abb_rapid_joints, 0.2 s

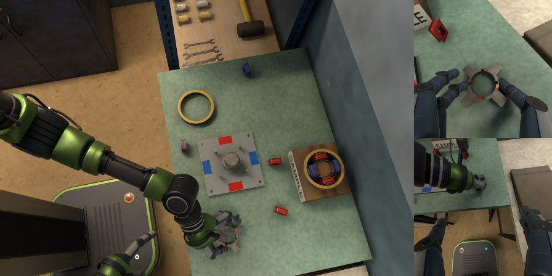R joints 2 -42 130 49 -61 59, 341 -155 129, 64 0 -77, 0 -100 0, 126, tips 0 -75 146, 12 74 147, -12 74 147. L joints -33 7 75 42 -53 58, 528 -124 22, 59 -24 -77, -51 -85 -13, 58, tips 0 35 146, 12 -50 147, -12 -32 148. Torso joints 772. Base. Camera 468 -118 982, 6 28 -96, 98 -20 0
T_ROB_R: MoveAbsJ [2.0,-42.1,130.1,49.0,-60.7,58.7], vmax, fine, tool0;
T_ROB_R: g_MoveTo 126.1;
T_ROB_R: Set_thumb [0.0,-74.9,145.6];
T_ROB_R: Set_index [11.5,73.7,146.7];
T_ROB_R: Set_middle [-11.5,73.7,146.7];
T_ROB_L: MoveAbsJ [-33.4,7.4,74.6,42.1,-53.4,58.2], vmax, fine, tool0;
T_ROB_L: g_MoveTo 58.4;
T_ROB_L: Set_thumb [0.0,34.7,146.0];
T_ROB_L: Set_index [11.5,-49.7,147.0];
T_ROB_L: Set_middle [-11.5,-32.0,148.0];
Set_torso [772.4];
Set_base [0.0,0.0,0.0];

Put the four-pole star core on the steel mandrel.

T_ROB_R: Set_index [11.5,73.6,146.8];
T_ROB_L: MoveAbsJ [-33.5,7.4,74.6,41.9,-53.3,58.4], vmax, fine, tool0;
T_ROB_L: g_MoveTo 42.4;
T_ROB_L: Set_thumb [0.0,27.1,145.0];
T_ROB_L: Set_index [11.5,-50.0,147.0];
T_ROB_L: Set_middle [-11.5,-19.8,147.1];
Set_base [0.1,0.0,0.0];
